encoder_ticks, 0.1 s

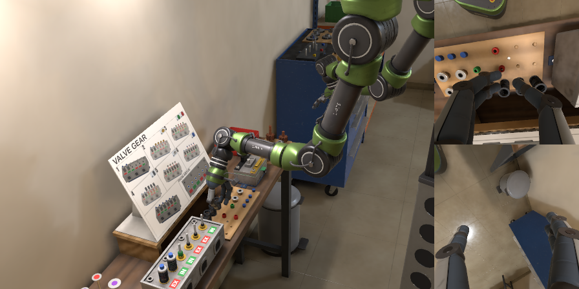R joints 20 21 71 -13 -113 -19, 559 -414 959, 27 -10 -96, 96 -1 27, 126, tips 0 -75 146, 12 74 147, -12 74 147. L joints 7 9 79 -39 -89 -90, 511 338 921, 0 -1 -100, -11 99 -1, 18, tips 0 18 146, 12 -17 147, -12 -17 147. Torso joints 813. Base. Camera -413 1164 1867, 64 -58 -50, -70 -71 -8
2270,2289,2855,1903,757,1828,126,0,-75,146,12,74,147,-12,74,147,2123,2156,2952,1602,1033,1029,18,0,18,146,12,-17,147,-12,-17,147,813,0,0,2048

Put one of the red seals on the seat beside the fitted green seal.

2270,2289,2856,1903,757,1828,126,0,-75,146,12,74,147,-12,74,147,2107,2168,2880,1606,1063,1094,18,0,19,146,12,-17,147,-12,-17,147,813,0,0,2048
